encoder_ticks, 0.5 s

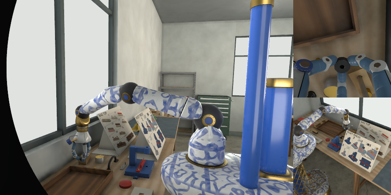R joints -1 70 -21 50 23 62 22, 687 -83 62, 2 1 -100, 77 -63 1, 22, tips 0 -19 146, 16 11 146, -17 9 146. Torso joints 583. Base. Camera 103 764 485, 26 -96 -9, -96 -27 2
2038,2839,1809,2620,2309,2758,2297,22,0,-19,146,16,11,146,-17,9,146,583,0,0,2048

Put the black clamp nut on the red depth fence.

2037,2820,1808,2629,2304,2769,2294,8,0,9,129,-17,-11,119,18,-9,118,583,0,0,2048
